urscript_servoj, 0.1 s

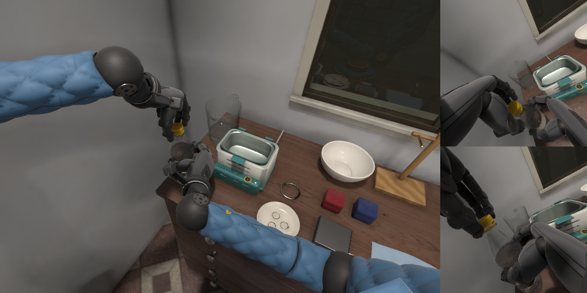R joints 25 7 -52 101 -44 -74 142, 567 -34 895, 81 44 -40, 48 -88 0, 55, tips 16 10 124, 27 81 125, 6 83 124, -15 79 121. L joints 99 18 -95 92 65 -60 50, 561 -27 1000, 0 1 -100, -84 54 1, 43, tips 17 -17 124, 26 -76 125, 6 -77 124, -13 -40 67. Torso joints 356. Camera 137 -21 1360, 67 -18 -72, -26 -96 0
servoj([0.4342, 0.1268, -0.9163, 1.7590, -0.7738, -1.3002, 2.4739]) # right
rq_move(108) # right
set_thumb([0.016, 0.010, 0.124]) # right
set_index([0.027, 0.081, 0.125]) # right
set_middle([0.006, 0.083, 0.124]) # right
set_ring([-0.015, 0.079, 0.121]) # right
servoj([1.7207, 0.3079, -1.6548, 1.6106, 1.1417, -1.0490, 0.8687]) # left
rq_move(141) # left
set_thumb([0.017, -0.017, 0.124]) # left
set_index([0.026, -0.076, 0.125]) # left
set_middle([0.006, -0.077, 0.124]) # left
set_ring([-0.013, -0.040, 0.067]) # left
set_torso([0.356])

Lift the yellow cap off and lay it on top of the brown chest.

servoj([0.4342, 0.1260, -0.9163, 1.7596, -0.7734, -1.3012, 2.4743]) # right
rq_move(147) # right
set_thumb([0.021, 0.061, 0.107]) # right
set_index([0.025, 0.052, 0.118]) # right
set_middle([0.006, 0.067, 0.121]) # right
set_ring([-0.015, 0.073, 0.120]) # right
servoj([1.6930, 0.3390, -1.6205, 1.5297, 1.3692, -0.9233, 0.3925]) # left
rq_move(142) # left
set_thumb([0.018, -0.017, 0.123]) # left
set_index([0.027, -0.077, 0.125]) # left
set_middle([0.006, -0.076, 0.124]) # left
